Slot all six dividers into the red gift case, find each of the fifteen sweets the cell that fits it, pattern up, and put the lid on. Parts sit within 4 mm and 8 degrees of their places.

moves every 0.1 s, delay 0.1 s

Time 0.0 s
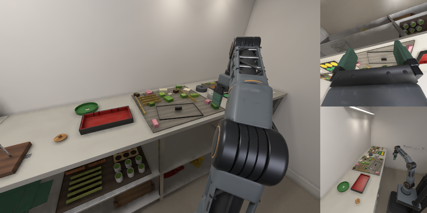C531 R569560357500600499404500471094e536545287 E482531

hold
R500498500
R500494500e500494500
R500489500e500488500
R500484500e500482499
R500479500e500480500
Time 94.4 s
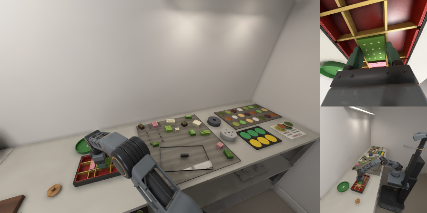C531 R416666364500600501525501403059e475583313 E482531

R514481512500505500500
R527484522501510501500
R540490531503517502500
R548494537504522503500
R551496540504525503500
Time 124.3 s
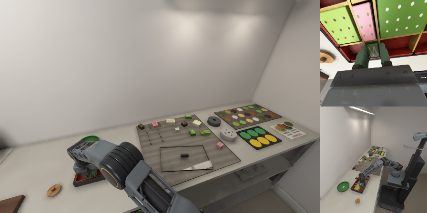C531 R406666347500600501597500525030e471581304 E482531

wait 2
R501492500
R504485502500501501500
R516482509501504501500
R530486516501507500504
R544490524501511500500
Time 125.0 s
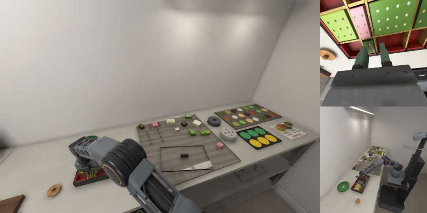C531 R410660349499600502598500522030e474577304 E482531

R552495528501515500506
R556497531501517500500
R557498531502518500503
R557498530502518499500
R556498530502518499500
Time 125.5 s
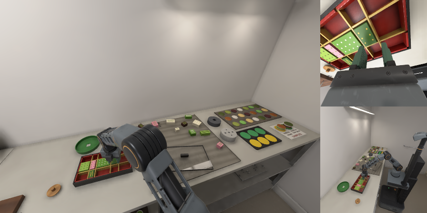C531 R438658363500600504600501494039e488566307 E482531

R556498530502517499500
R557498531502517499505
R557497530502517499500
R556497531502518499500
R556498530501518499500
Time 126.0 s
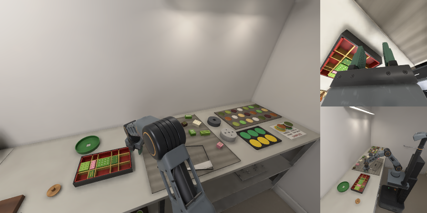C531 R467656378502600507593500463044e501561311 E482531

R556498531501517499505
R556498531502517499500
R557498530502517499500
R557498530502518498500
R556497530501518498505
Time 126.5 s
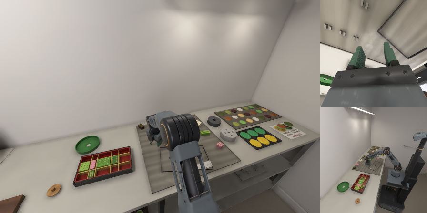C531 R497655393506600508577501436049e512562317 E482531

R556498530501517498500
R557498530501517498500
R557498530501517498500
R556497530502518498505
R556498530502518498500
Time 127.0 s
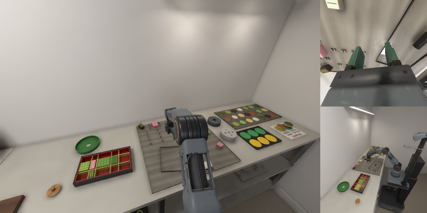C531 R527654407511599507554500416058e523568326 E482531

R556498530501517498500
R556498530501517498500
R554498529501517498504
R547499525501514499500
R538502520501511499500
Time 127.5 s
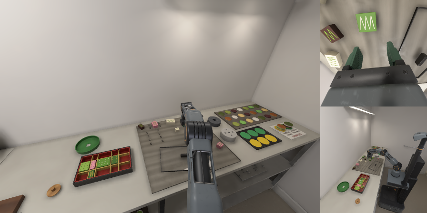C531 R556653422516599504525500403063e535583337 E482531

R525505513501507499500
R514508508
R506506504
hold
hold
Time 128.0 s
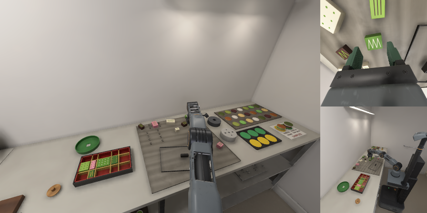C531 R566656426517598503517500401063e541597342 E482531

hold
R499500500
hold
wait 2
R502506500
R503513500
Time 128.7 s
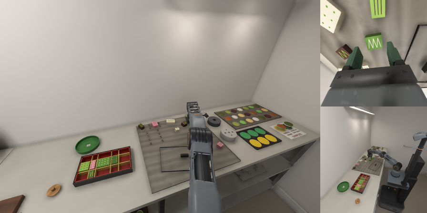C531 R566656426517598503517500401063e541597342 E482531

R504519500499499500500
R503519501500499500497
R502516501
R501512500
R500506500500500500496
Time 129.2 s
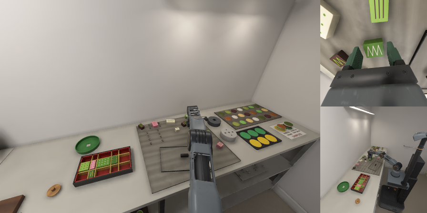C531 R567664427517598503518500402063e542600343 E482531

R500502500
R500499500500500500497
hold
R500500500500500500497
hold
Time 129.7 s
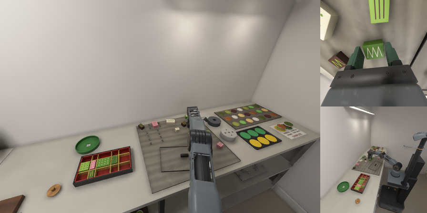C531 R567665427517598503518500402053e542601343 E482531

R500500500500500500497
hold
R500500500500500500497
hold
hold
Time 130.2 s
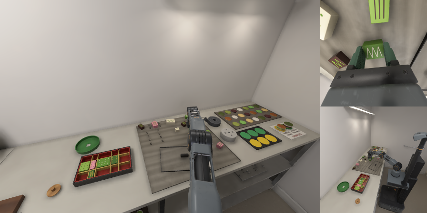C531 R567665427517598503518500402047e542601343 E482531

R500500500500500500497
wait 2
R500492500
R499482499
R494473497
R485471492500502500500
R469479484500507500500
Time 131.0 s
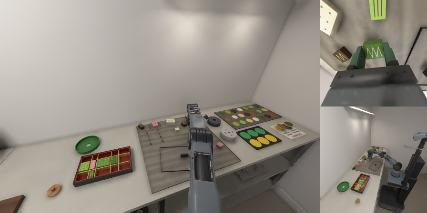C531 R565658426517598504518500402047e541597342 E482531

R453490476499511500500
R444498471499514500500
R442499469500515500500
R441499469500515500500
R441500469500515501500
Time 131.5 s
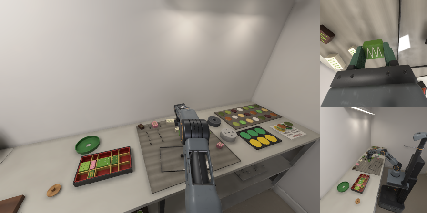C531 R540654413518598500496500400047e530578334 E482531

R441501470499516501500
R441500469499516500500
R441500470499515500500
R441500470500515501500
R441500470500516501500
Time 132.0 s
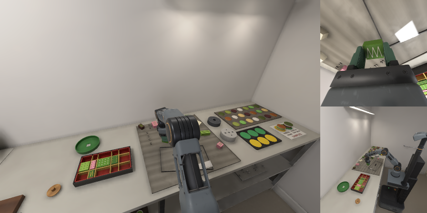C531 R509654398517598495469500405047e517569326 E482531

R441499469500516500500
R440500469499515500500
R441500470499515501500
R441500470499515501500
R441500470500515501500
